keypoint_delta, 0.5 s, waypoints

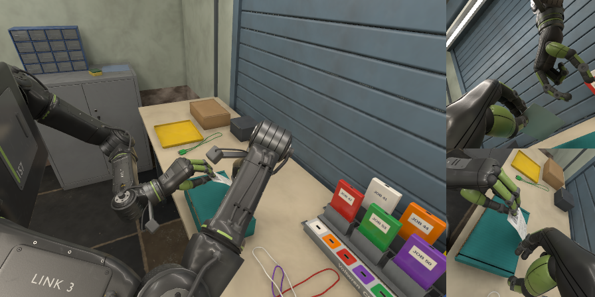R 59 429 438, 2 99 -14, -21 15 97, 36, tips 15 21 125, 23 72 125, 6 73 125, -10 40 66, -21 39 59. L -30 429 513, 79 41 45, -34 91 -24, 0, tips 15 -43 123, 23 -55 124, 6 -53 125, -10 -43 56, -22 -42 51. Base. Camera 592, 1 55 84, 100 -2 0

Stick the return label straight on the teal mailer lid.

R494497497502499496500500505t500500500i500500500m500500500r500501498l499500500 L494497497500500500500500500t499491497i499505498m500506497r501501501l500500500
